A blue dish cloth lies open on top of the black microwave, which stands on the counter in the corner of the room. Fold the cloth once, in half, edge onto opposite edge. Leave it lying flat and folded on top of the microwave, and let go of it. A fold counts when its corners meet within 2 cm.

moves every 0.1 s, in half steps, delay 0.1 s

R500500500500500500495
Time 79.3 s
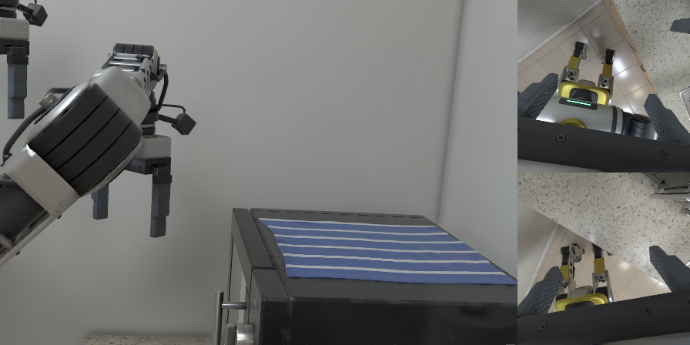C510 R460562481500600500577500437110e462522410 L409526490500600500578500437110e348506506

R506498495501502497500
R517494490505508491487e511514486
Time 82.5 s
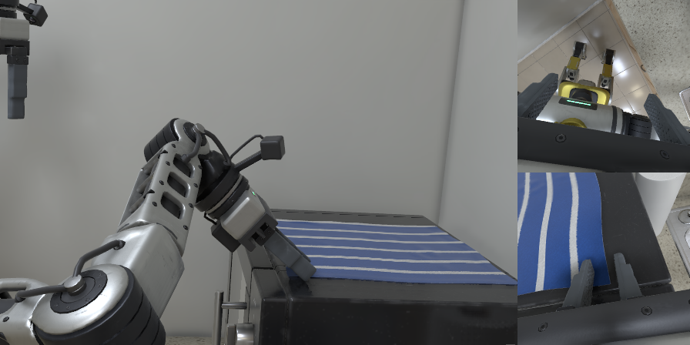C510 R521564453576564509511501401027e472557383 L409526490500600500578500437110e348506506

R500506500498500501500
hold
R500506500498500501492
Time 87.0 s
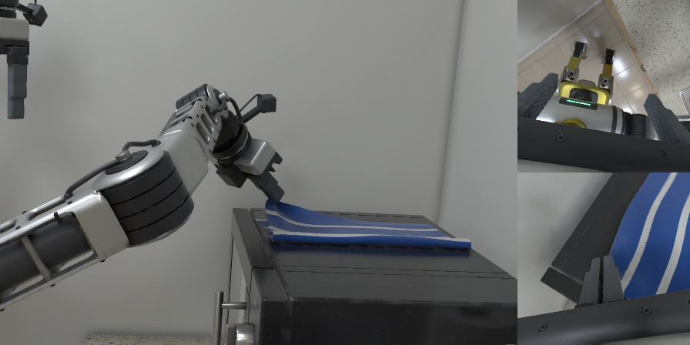C510 R513557524556564552568500427002e474538426 L409526490500600500578500437110e348506506

R497524504
hold
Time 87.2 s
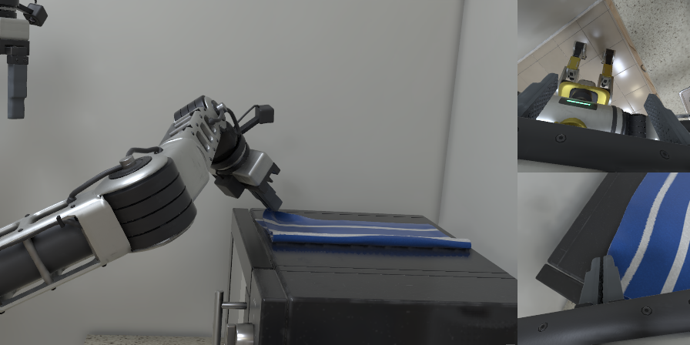C510 R513561524556564552568500427002e474540425 L409526490500600500578500437110e348506506

R500502500
hold
R500500500500500500518
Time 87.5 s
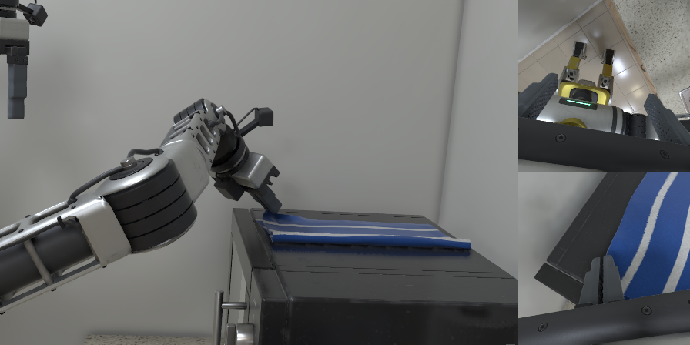C510 R513561525556564552568500427002e475540425 L409526490500600500578500437110e348506506

hold
hold
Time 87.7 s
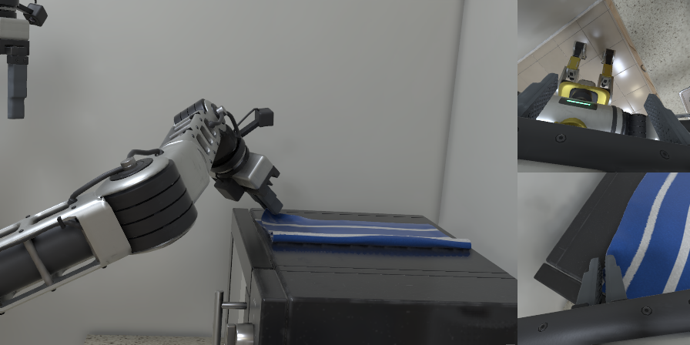C510 R513561525556564552568500427020e475540425 L409526490500600500578500437110e348506506

hold
R499496498
R496482495e494486496
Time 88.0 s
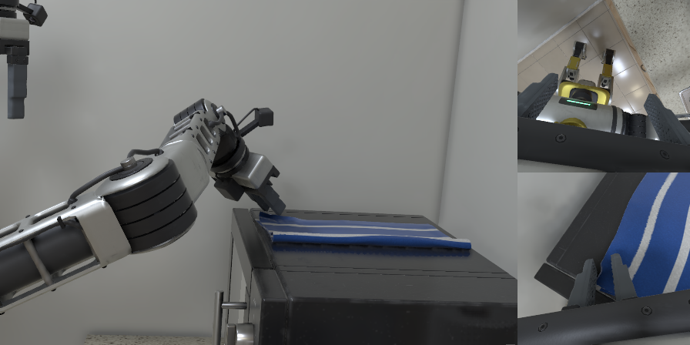C510 R513561525556564552568500427020e475540425 L409526490500600500578500437110e348506506

R489466490500500500506
R472456478
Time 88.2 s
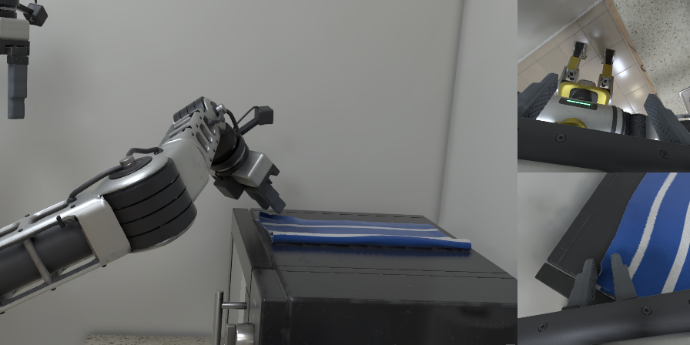C510 R513560524556564552568500427020e474539425 L409526490500600500578500437110e348506506

R455454466500500500510
R443458454
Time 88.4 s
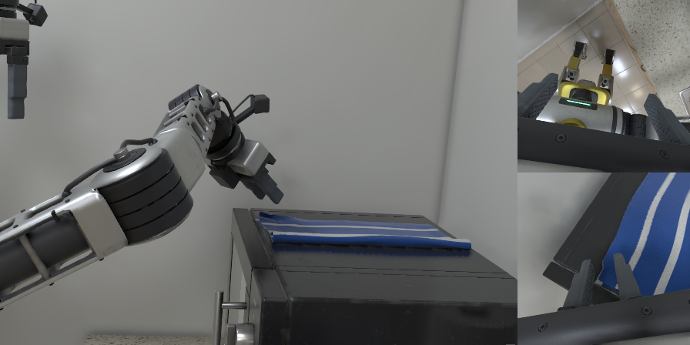C510 R510555522556564552568500427026e473537423 L409526490500600500578500437110e348506506

R434466449500500500509
R437472450e487484459
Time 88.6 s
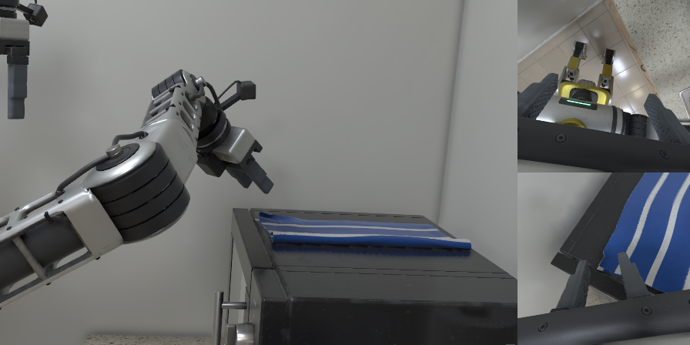C510 R504550517556564552568500427036e473535419 L409526490500600500578500437110e348506506

R444476456498500501505
R456480468
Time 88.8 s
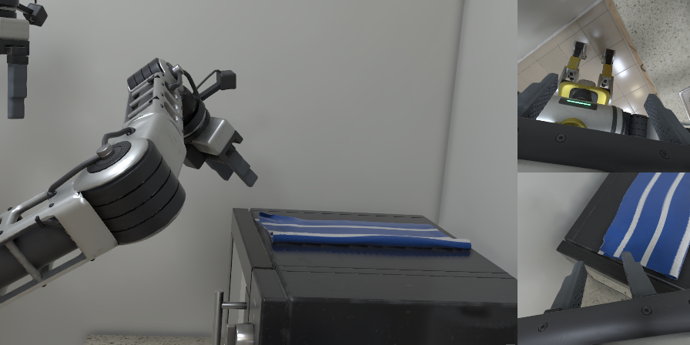C510 R497547511556564553568500427045e472534414 L409526490500600500578500437110e348506506

R470486479
R486494489
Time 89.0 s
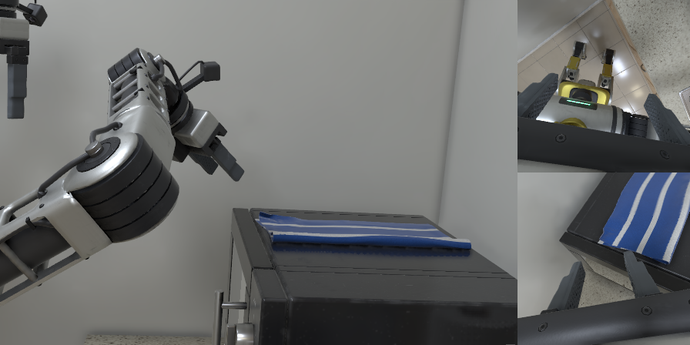C510 R492544507556564552568500427050e471533411 L409526490500600500578500437110e348506506

R496500495
hold
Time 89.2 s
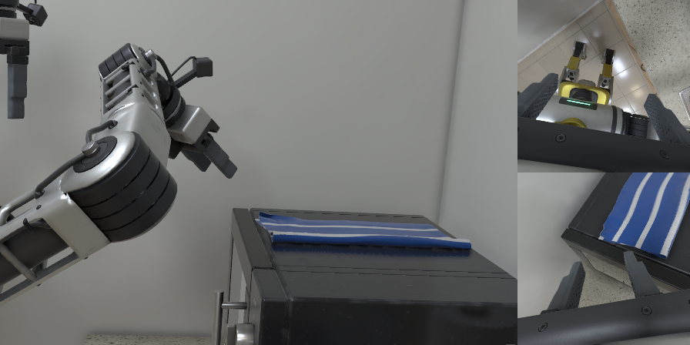C510 R490544506556564552568500427050e470533410 L409526490500600500578500437110e348506506

hold
hold
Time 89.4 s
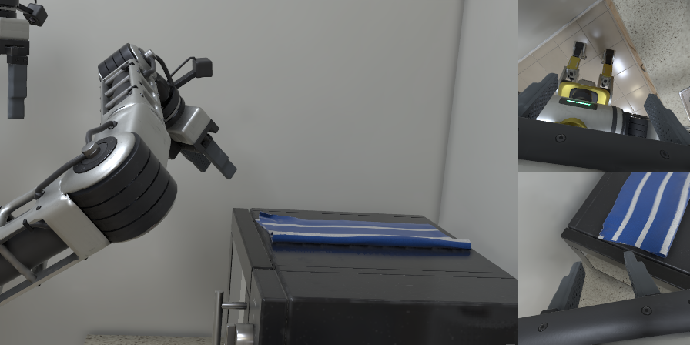C510 R490544506556564552568500427050e470533410 L409526490500600500578500437110e348506506

hold
hold
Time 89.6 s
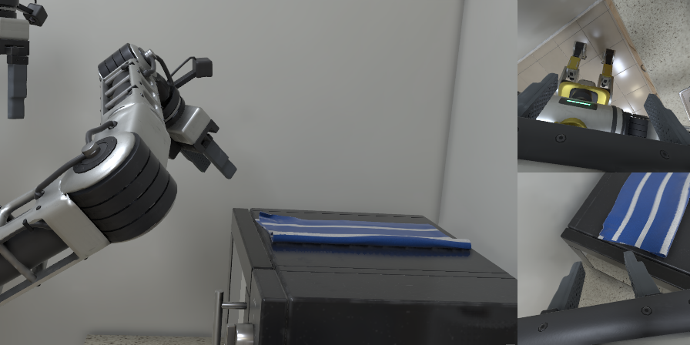C510 R490544506556564552568500427050e470533410 L409526490500600500578500437110e348506506

hold
hold
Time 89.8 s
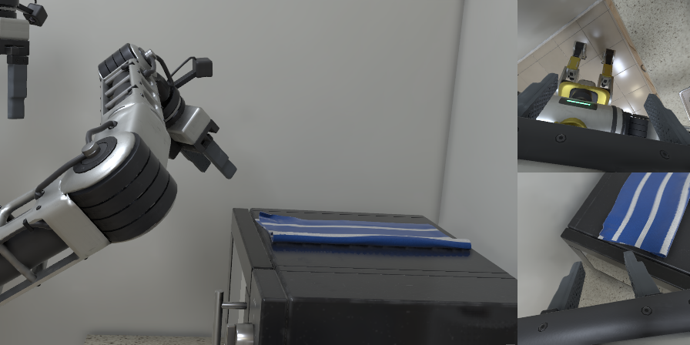C510 R490544506556564552568500427050e470533410 L409526490500600500578500437110e348506506

hold
hold
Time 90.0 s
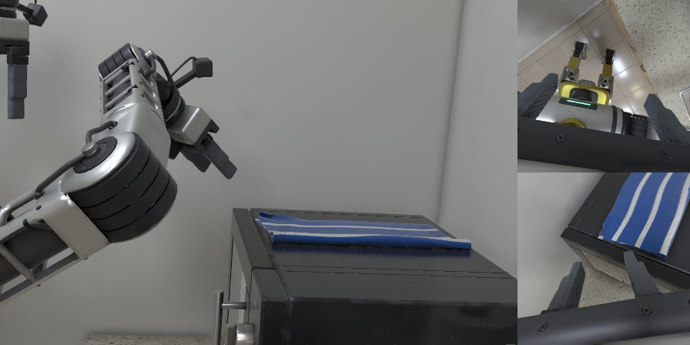C510 R490544506556564552568500427050e470533410 L409526490500600500578500437110e348506506

done
